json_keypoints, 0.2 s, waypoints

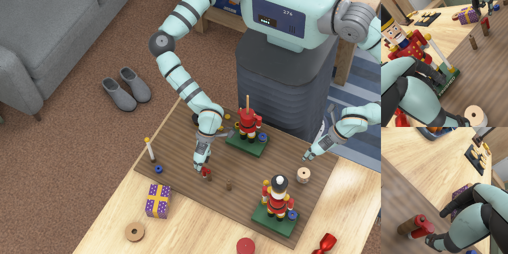R 565 -60 98, 0 0 -100, 100 -1 0, 19, tips 13 17 104, 13 61 105, 5 36 63. L 396 260 182, -9 -24 -97, -94 34 0, 40, tips 13 -3 105, 13 -75 106, 6 -37 63. Base. Camera 1243 451 1755, -41 -32 -85, -50 86 -9
{"right": {"points": [565.5, -59.4, 218.3, 546.1, -59.4, 98.3, 584.8, -59.9, 98.3], "thumb": [12.7, 17.3, 104.5], "index": [13.0, 61.0, 105.3], "middle": [5.3, 36.3, 62.8]}, "left": {"points": [406.2, 288.6, 297.7, 367.4, 270.4, 181.7, 424.1, 249.6, 181.7], "thumb": [12.9, -2.8, 104.7], "index": [13.1, -74.9, 105.7], "middle": [5.5, -36.8, 62.6]}, "base": [0.0, 0.0, 0.000]}

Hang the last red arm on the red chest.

{"right": {"points": [564.9, -59.6, 199.8, 548.5, -59.4, 79.8, 580.8, -59.9, 79.7], "thumb": [12.7, 22.3, 104.5], "index": [13.0, 56.0, 105.3], "middle": [5.3, 36.4, 63.2]}, "left": {"points": [406.6, 288.2, 297.8, 367.8, 270.1, 181.7, 424.6, 249.2, 181.8], "thumb": [12.9, -2.4, 104.6], "index": [13.1, -75.1, 105.7], "middle": [5.5, -36.8, 61.9]}, "base": [0.1, 0.2, 0.000]}
